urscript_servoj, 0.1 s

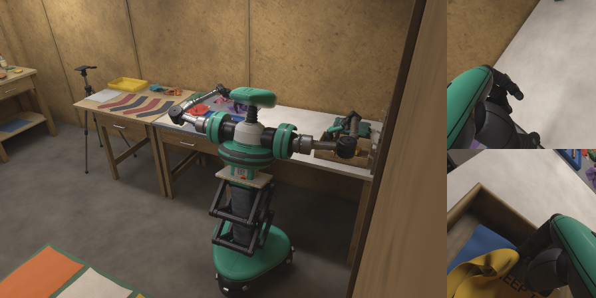R joints 95 82 -77 90 126 -88 -82, 470 -384 66, 0 2 -100, 0 100 2, 0, tips 16 37 124, 21 52 126, 5 52 125, -13 47 122, -28 49 109. L joints 58 93 -17 132 102 -61 10, 448 227 201, 14 -10 -99, -81 57 -17, 33, tips 15 -13 125, 15 -80 126, 6 -43 74, -10 -40 66, -22 -39 60. Torso joints 141. Base. Camera -1395 -652 1164, 74 42 -53, 46 -89 -5
servoj([1.6658, 1.4292, -1.3370, 1.5656, 2.2032, -1.5362, -1.4323]) # right
rq_move(255) # right
set_thumb([0.016, 0.037, 0.124]) # right
set_index([0.021, 0.052, 0.126]) # right
set_middle([0.005, 0.052, 0.125]) # right
set_ring([-0.013, 0.047, 0.122]) # right
set_little([-0.028, 0.049, 0.109]) # right
servoj([1.0134, 1.6153, -0.2953, 2.3090, 1.7832, -1.0712, 0.1682]) # left
rq_move(167) # left
set_thumb([0.015, -0.013, 0.125]) # left
set_index([0.015, -0.080, 0.126]) # left
set_middle([0.006, -0.043, 0.074]) # left
set_ring([-0.010, -0.040, 0.066]) # left
set_little([-0.022, -0.039, 0.060]) # left
set_torso([0.141])
set_base([0.000, 0.000, 0.0000])

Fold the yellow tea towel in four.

servoj([1.6214, 1.4356, -1.3474, 1.5648, 2.2871, -1.4822, -1.4767]) # right
rq_move(254) # right
set_thumb([0.019, 0.069, 0.109]) # right
set_index([0.019, 0.033, 0.117]) # right
set_middle([0.005, 0.042, 0.120]) # right
set_ring([-0.013, 0.048, 0.122]) # right
set_little([-0.028, 0.050, 0.109]) # right
rq_move(166) # left
set_middle([0.006, -0.043, 0.075]) # left
set_little([-0.021, -0.039, 0.059]) # left
set_base([0.000, 0.000, 0.0002])
